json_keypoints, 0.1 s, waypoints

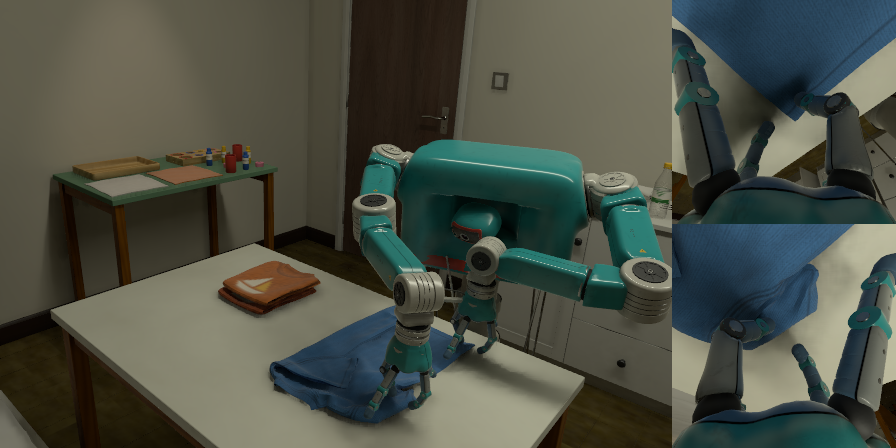R 588 -41 37, 1 -5 -100, 36 93 -4, 30, tips 0 -22 123, 93 0 112, 0 22 123, -96 0 108. L 321 35 22, -2 -4 -100, -37 -93 5, 35, tips 0 24 123, 94 0 111, 0 -24 123, -96 0 108. Base. Camera 1397 164 655, -87 -37 -33, -41 91 3
{"right": {"points": [587.2, -34.5, 156.9, 579.6, -63.8, 38.2, 597.3, -17.4, 36.0], "thumb": [0.0, -21.6, 123.0], "index": [92.7, 0.0, 111.6], "middle": [0.0, 21.6, 122.9], "ring": [-96.3, 0.0, 108.4]}, "left": {"points": [323.1, 39.9, 142.1, 310.7, 9.2, 23.6, 330.7, 60.0, 21.0], "thumb": [0.0, 23.7, 123.3], "index": [93.5, 0.0, 110.9], "middle": [0.0, -24.3, 123.3], "ring": [-96.2, 0.0, 108.4]}, "base": [0.0, 0.0, 0.000]}

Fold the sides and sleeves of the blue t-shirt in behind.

{"right": {"points": [587.5, -33.5, 146.4, 580.1, -62.2, 27.6, 597.3, -16.7, 25.5], "thumb": [0.0, -21.2, 123.0], "index": [97.2, 0.0, 107.4], "ring": [-95.7, 0.0, 109.7]}, "left": {"points": [321.9, 39.0, 138.3, 309.6, 7.9, 19.8, 329.8, 59.0, 17.1], "thumb": [0.0, 23.9, 123.4], "index": [96.2, 0.0, 107.6], "middle": [0.0, -24.6, 123.1], "ring": [-96.1, 0.0, 108.6]}, "base": [0.0, 0.0, -0.001]}
